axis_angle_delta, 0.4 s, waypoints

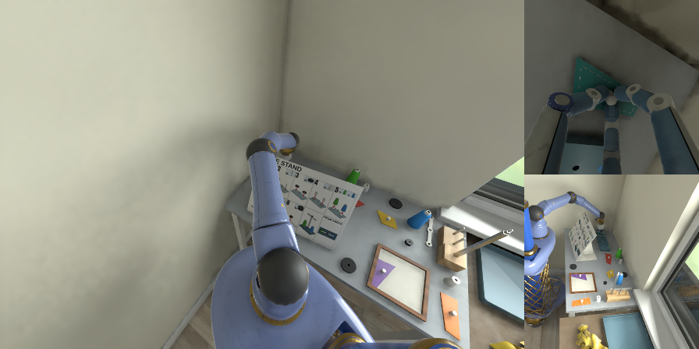R 554 -453 26, 36 -9 -93, 20 -96 17, 11, tips 0 -13 146, 11 6 146, -13 8 146. Base. Camera 1 103 822, 52 -40 -76, -62 -79 0

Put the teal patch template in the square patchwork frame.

position: 0.0 0.0 2.1; gripper: 0.0; thumb: 0.0 0.4 -0.2; index: -0.4 -0.3 -0.2; middle: 0.6 -0.3 -0.3
base: 0.0 0.0 0.0
